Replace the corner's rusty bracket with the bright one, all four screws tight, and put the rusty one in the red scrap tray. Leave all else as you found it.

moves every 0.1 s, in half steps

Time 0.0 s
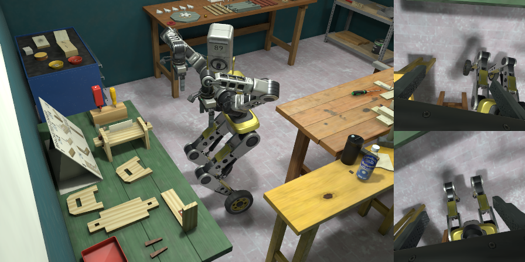C539 R479742649500600500468500595110e462701717 L514740567500600500468500595110e584702573

hold
R500496500 L500496500
R500488500e500488500 L500488500e500488500
R500476500e500474500 L500476500e500474500
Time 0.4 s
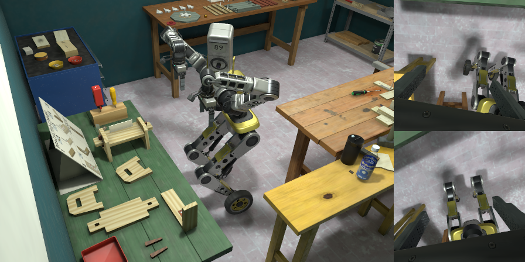C539 R479740649500600500468500595110e462700717 L514738567500600500468500595110e584702573

R500466500e500462500 L500466500e500462500
R500456500e500458500 L500456500e500458500
R500446500e502454499 L500446500e499454502
R500446500e502456499 L500448500e499454502
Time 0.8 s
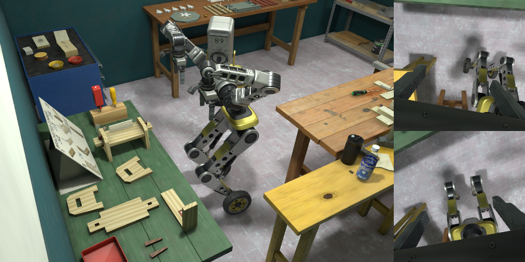C539 R479730649500600500468500595110e462691717 L514727567500600500468500595110e583693573

R500454500e502458499 L500454500e498456501
R500460500e500458500 L500458500e500458500
R500458500e500458500 L500458500e500458500
R500460500e500458500 L500460500e500460500
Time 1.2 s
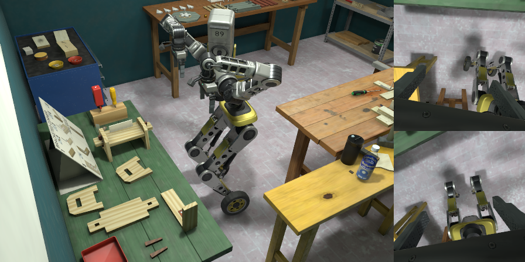C539 R479721649500600500468500595110e463682717 L514718567500600500468500595110e583683573

R500462500e500460500 L500462500e501460498
R500462500e498458501 L500462500e501460498
R500456500e500456500 L500456500e500456500
R500454500e500456500 L500454500e501456502
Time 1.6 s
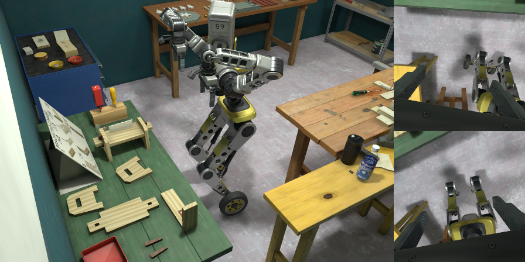C539 R479712649500600500468500595110e462673717 L514709567500600500468500595110e583675573

R500458500e500458500 L500458500e500458500
R502460499e500458500 L500460500e500458500
R500460500e500458500 L500460500e500458500
R500458500e500458500 L500458500e500458500
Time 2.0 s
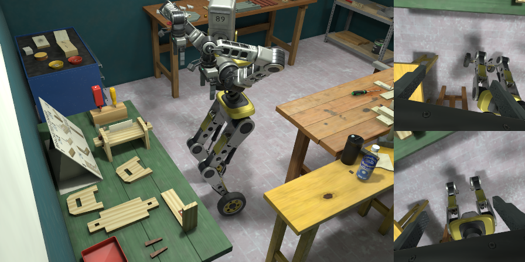C539 R479703649500600500468500595110e463664717 L514701567500600500468500595110e583665573

R500458500e500458500 L500458500e500458500
R500464500e498460501 L500464500e501460498
R500476500e496466501 L500476500e503466497
R500488500e496482501 L500488500e501482498
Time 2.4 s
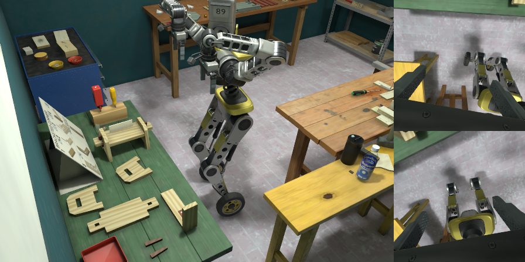C539 R479696649500600500467500595110e462656717 L514694567500600500468500595110e584657573

Re500494500
hold
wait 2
R502500499
R505504495497504497500
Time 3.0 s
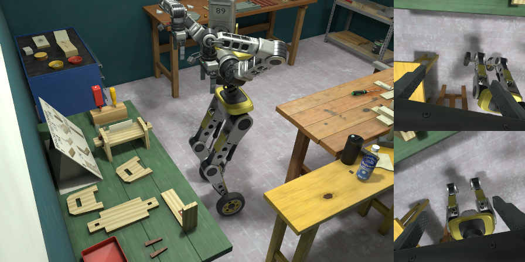C539 R479696649500600500468500595110e462655717 L514694567500600500468500595110e584657573

R511508489495510489500
R521512484491516482500
R529516478489522474500
R538516471489530468500
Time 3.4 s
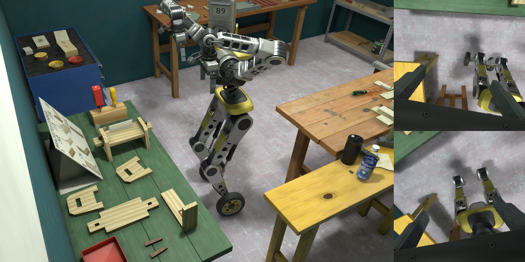C539 R483699645512599494479509597110e460657718 L514694567500600500468500595110e584657573

R545514465489536459500
R550510462489544451500
R553502457491552442500
R554494453497558433500
